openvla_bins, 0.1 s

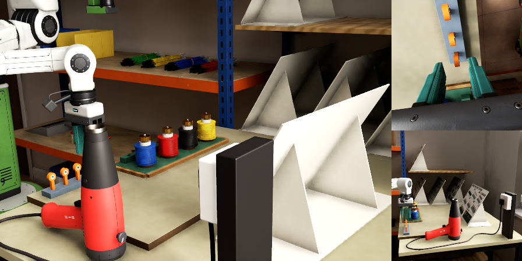R -273 48 1241, 3 96 28, -79 -16 60, 37. Base. Camera 484, -3 -96 -28

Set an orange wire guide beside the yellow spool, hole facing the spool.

128 134 130 128 128 128 61 128 128 128
